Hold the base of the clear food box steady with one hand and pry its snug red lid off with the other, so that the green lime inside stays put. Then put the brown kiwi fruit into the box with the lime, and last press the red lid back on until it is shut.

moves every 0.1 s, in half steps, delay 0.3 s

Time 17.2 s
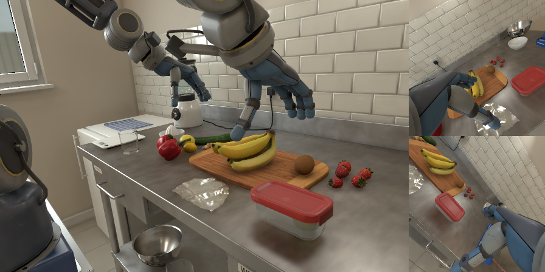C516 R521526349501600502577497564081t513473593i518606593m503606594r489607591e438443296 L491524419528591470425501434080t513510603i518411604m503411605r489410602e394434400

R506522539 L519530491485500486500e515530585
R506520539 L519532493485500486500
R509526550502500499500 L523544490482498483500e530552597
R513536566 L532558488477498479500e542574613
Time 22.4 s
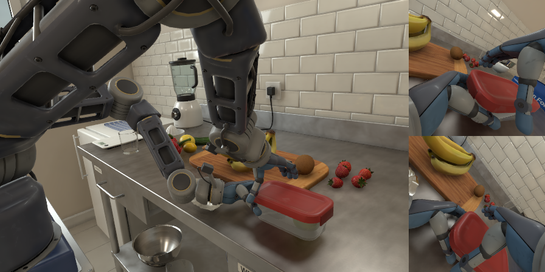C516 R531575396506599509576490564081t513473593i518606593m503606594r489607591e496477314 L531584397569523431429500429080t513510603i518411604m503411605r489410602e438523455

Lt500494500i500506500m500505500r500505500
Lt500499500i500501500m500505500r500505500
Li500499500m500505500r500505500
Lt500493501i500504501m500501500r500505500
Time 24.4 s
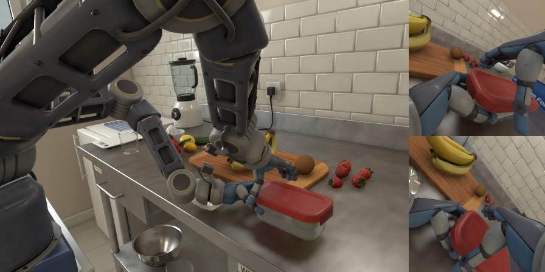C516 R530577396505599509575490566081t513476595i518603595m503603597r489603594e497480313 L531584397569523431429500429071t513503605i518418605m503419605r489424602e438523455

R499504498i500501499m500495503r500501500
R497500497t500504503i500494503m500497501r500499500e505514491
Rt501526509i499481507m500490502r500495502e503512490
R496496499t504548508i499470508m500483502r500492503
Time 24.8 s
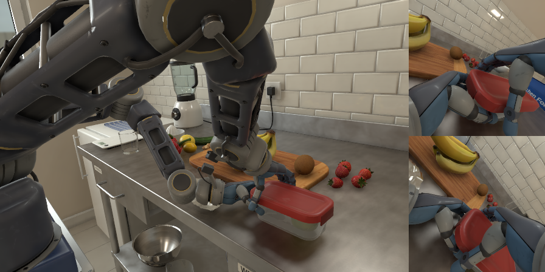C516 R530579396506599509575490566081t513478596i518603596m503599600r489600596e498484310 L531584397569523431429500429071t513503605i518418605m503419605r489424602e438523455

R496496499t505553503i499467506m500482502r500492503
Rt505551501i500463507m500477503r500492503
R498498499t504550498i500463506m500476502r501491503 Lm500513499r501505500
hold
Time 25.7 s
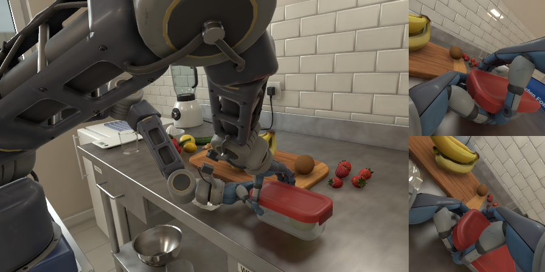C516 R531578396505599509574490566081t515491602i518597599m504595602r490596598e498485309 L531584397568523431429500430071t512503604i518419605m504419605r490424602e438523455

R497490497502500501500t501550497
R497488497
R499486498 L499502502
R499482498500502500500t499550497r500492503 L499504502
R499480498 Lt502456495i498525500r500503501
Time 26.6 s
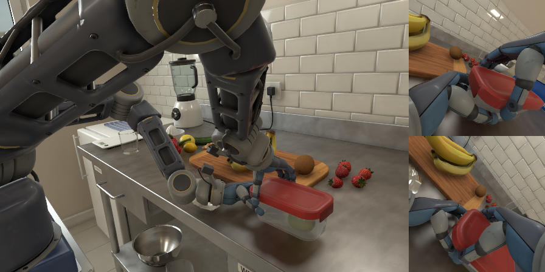C516 R531575395504599510575491566081t515491603i518596599m504595602r490595598e496481309 L531584397569523431429500429071t513503604i518419605m504419605r490424602e438523455

R498476499t498550497r500492503 L498498501r501504500
R498472499
R498472499 L496498499
R498482499i500464505r501491503
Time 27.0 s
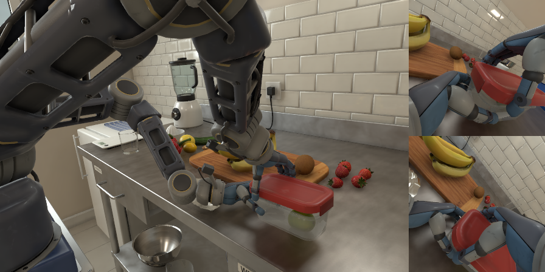C516 R531572395504599510575491566081t515490603i518596599m504595602r490595598e494478309 L531584397569523431429501429071t513503604i518419605m504419605r490424602e438523455

hold
hold
R516478479 Lt501467499i499519501m500510500r500504500
R534460457499500498500t498550498m501477502 Lt500489501i500506501m500503500r500501500
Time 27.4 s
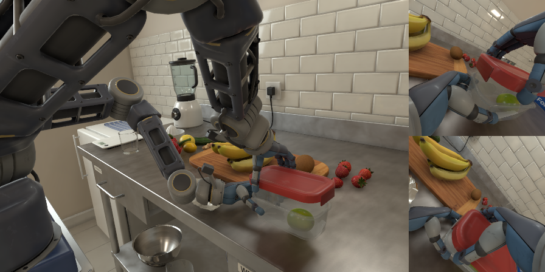C516 R531567395504599510575491566081t514490603i518596599m504595602r490595599e492474310 L531584397569523431429500429071t513503605i518419605m504419605r490424602e438523455

R550456439 Lt500501500i500499500m500499500r500499500
R558464429 L498496501t500503500i500497500m500497500r500497500
R566476422 L489492510t500504500i500496500m500495500r500495500
R566486422498500499500 L480484520502502501500t500505499i500494499m500492500r500489500
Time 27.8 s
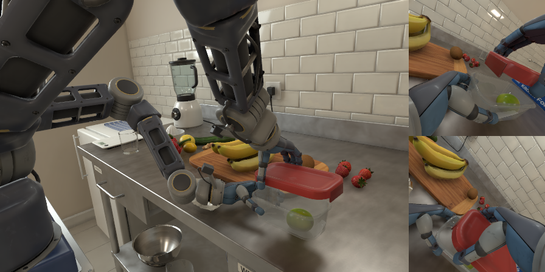C516 R536562390505599509574490566081t513490603i519596599m504595602r490596599e486466310 L531584397569523431429500429073t513504604i518418605m504419605r490424602e438523455

R560492431 L474466526508504502500m500494500r500492500
R548494443 L473446530516506502500t500502500m500497500r500493500
R534498457 L485432533529512506500r500496500
R522498471 L499428533539516508500
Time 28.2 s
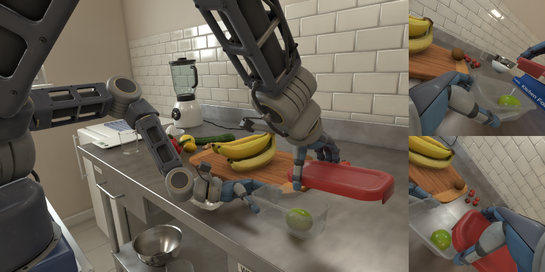C516 R550558373505600508574491566081t513490602i519595600m504594603r491595599e482459316 L528582400568525431429501430080t513510603i518412604m504412606r489415602e434518458

R510498484 L515436531544518508500
Rt500549498r500490503 L525454530545518508500
L532466529547518510500
L536472528547518510500
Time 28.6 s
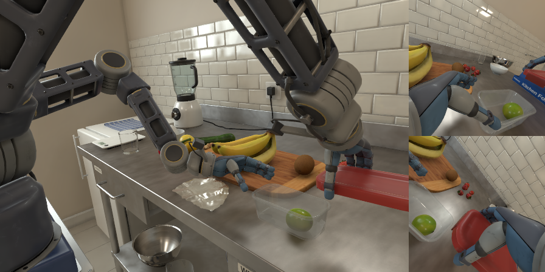C516 R558558365505600508574491566081t513490602i519595600m504594603r491595599e483459317 L527569407560543433422513438080t513511603i518410604m504410606r489410602e431495456

L540476529545518508500t499500500
L542480530545518508500
L543484532545518508500
L545488535545518510500
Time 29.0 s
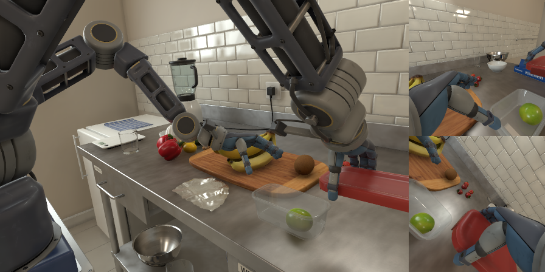C516 R558558365505600508574491566081t513490602i519595600m504594603r491595599e483460317 L534563414548569445414525456080t513511603i518410604m504410606r489410602e433482447

L548492536545518510500
L550494536547518509500
Rt501548498i498464504m500476501r499490503 L550496538547518509500
L550498538545518508500
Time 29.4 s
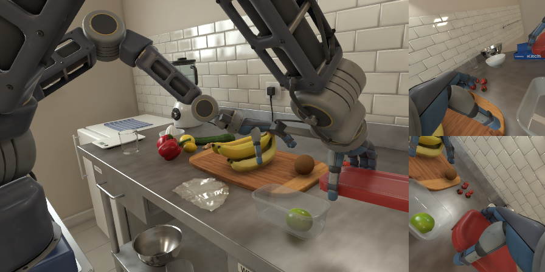C516 R558558365505600508575491566081t513490602i519595600m504594603r491595599e483460317 L543561422536587466407530479080t512511603i518410604m504410606r489410602e438481441

L550502538545518508500
L550506536545518508500
L547508533540516506500
L538510529531512506500
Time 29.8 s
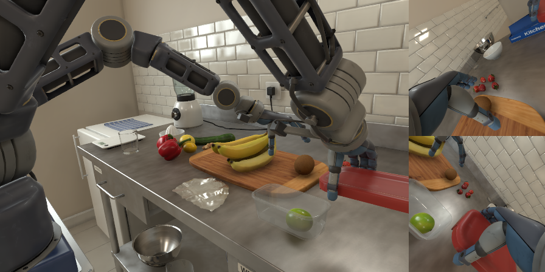C516 R558558365505600508575491566081t514490603i518595599m503594603r489595599e483460317 L554561432527596494404527502080t512511603i518410604m504410606r489410602e445489438

L527510524524508504500
L519508515516506502500
L509504506
hold
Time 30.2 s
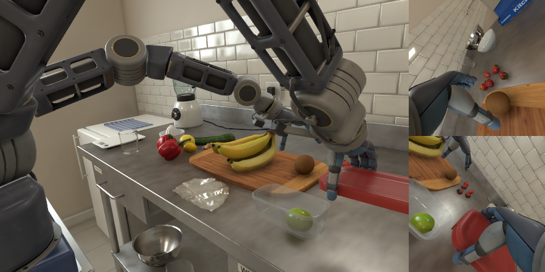C516 R558558365505600508575491566081t514490603i517596599m503594603r489595599e483459317 L564563440522596517404518519080t512511603i518410604m504410606r489410602e452500435

Rt498548499i500464505r501491503 L498498499
hold
L498502499t500495501i500505501m500505499r500505500
L496520499
Rt497548499 L496542499t500493501i500507501m500505500r500505500
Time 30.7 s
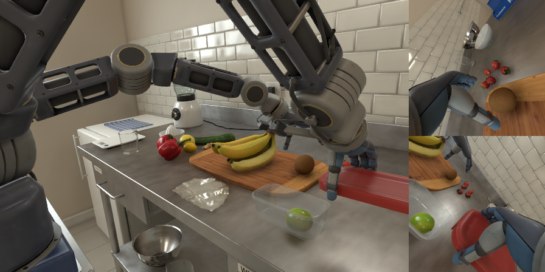C516 R558558365505600508575491566081t514490603i518596600m503594603r490595599e483459317 L566564441521595522404517522080t512511603i518410604m504410606r489410602e453503434

L496552499t500494500i500506500m500506500r500505500
L499550498t500494500i500505500m500506500r500505500
L499536498t500495500i500505500m500505500r500505500
L498524499t500494500i500505500m500506500r500505500
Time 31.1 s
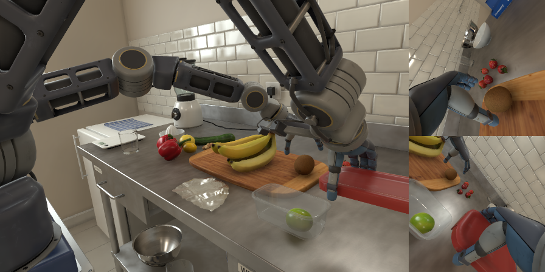C516 R558558365505600508575491566081t513489602i518595600m503594603r490595599e483460317 L566571441522595522404517522074t512504604i518418605m504416605r489416602e454507434

L496510501t500494500i500505500m500505500r500505500
L496502499t500495500i500505500m500505500r500505500
Lt500495500i500505500m500505500r500505500
Lt500495500i500505500m500505500r500505500
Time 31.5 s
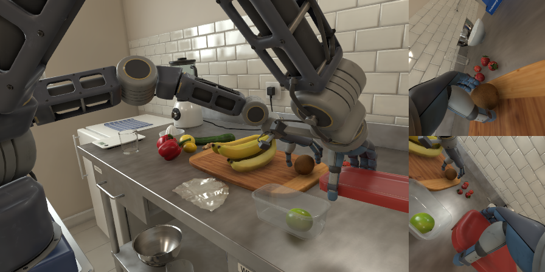C516 R558558365505600508575491566081t513489602i518595600m503594603r490595599e483459317 L566578441522595522404517522060t512497604i518425605m504424605r490422602e455510433

L498498499t500495500i500505500m500502500r500505500
Lt500498500i500501500m499500500r500506500
Lt500494500i500502500m500501500
Lt501489500i500505500m500503500r500501500
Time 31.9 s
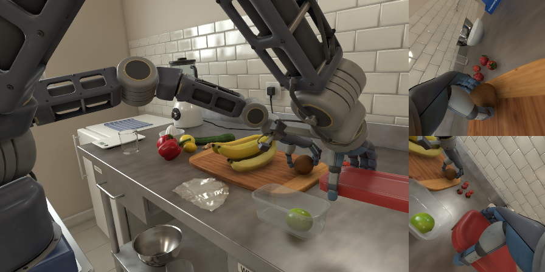C516 R558558365505600508575491566081t513489602i518595600m503594603r490595599e483459317 L566579441522595522404517522051t513493604i518430605m504428605r490429602e455510433

Lt500488499i499506500r500501500
Lt500488499i499507500m500504500
Lt500488499m500505500
Li500507499
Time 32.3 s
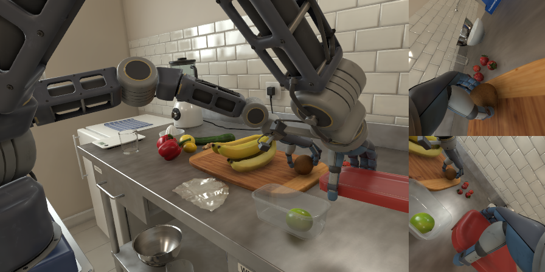C516 R558558365505600508575491566081t513489602i518595600m503594603r490595599e483459317 L566579441522595522404517522049t513491605i518431605m503428605r489431602e455510433

L496494499
L492476492502502501500
Rt500548499m501476502 L484452483502504501500
R496498499 L473432468502508501500
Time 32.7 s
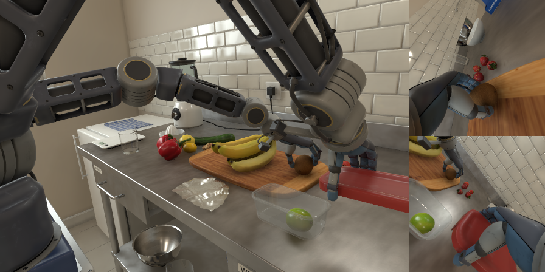C516 R558558365505600508575491566081t513489602i518595600m503594603r490595599e483460317 L566578441521595522404517522047t513490605i518432605m503429606r489431602e455510433

L460430454501512502500e471420509
L450444439501516504500e469424506
L444462431502520507500e471432500
L442480424502522507500e474442497
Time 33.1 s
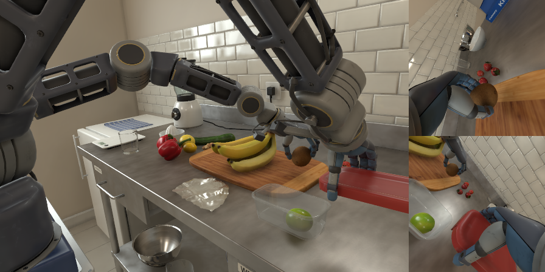C516 R558558365505600508575491566081t513489602i518595600m504594603r490595599e483460317 L561567435522595522405516528047t513490605i518432605m503429606r489431602e451496434

L440492422502524507500e478454496
L440496422504526507500t499489499r500502500e480464497
L443496420504528507500
L447498418504530507500
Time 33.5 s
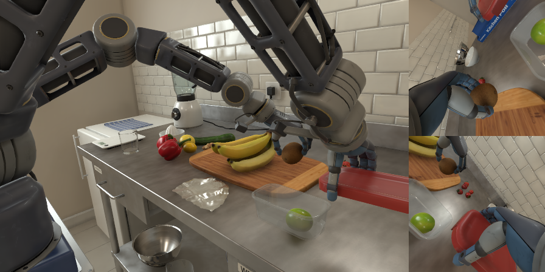C516 R558558365505600508574491566081t513489602i518595600m504594603r490595599e483460317 L549562419521596520410510543047t513490605i518432605m503429606r489431602e445482433

L451500419504530509500
L459504429504528509500
L467508444502522507500
L479516463501516504500
